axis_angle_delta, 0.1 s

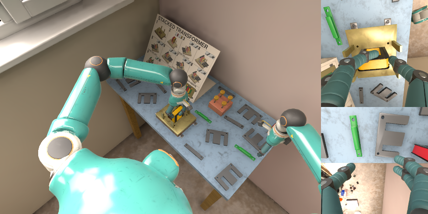R 493 -312 75, -1 0 -100, 97 -24 -1, 76, tips 0 -47 145, 12 46 147, -12 46 147. L 458 87 94, -2 -3 -100, -90 44 0, 41, tips 0 36 145, 12 0 145, -12 -43 147. Base. Camera 11 -130 916, 44 31 -84, 51 -86 -6

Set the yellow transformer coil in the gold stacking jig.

right position: 0.0 0.0 0.0; rotation: 0.38 0.49 0.79 0.2; gripper: 7.7; thumb: 0.0 0.0 0.0; index: 0.0 0.0 0.0; middle: 0.0 0.0 0.0
left position: 0.2 -0.1 0.0; gripper: 4.5; thumb: 0.0 0.3 0.0; index: 0.0 -0.4 0.0; middle: 0.0 -0.3 0.0
base: 0.0 0.0 0.0
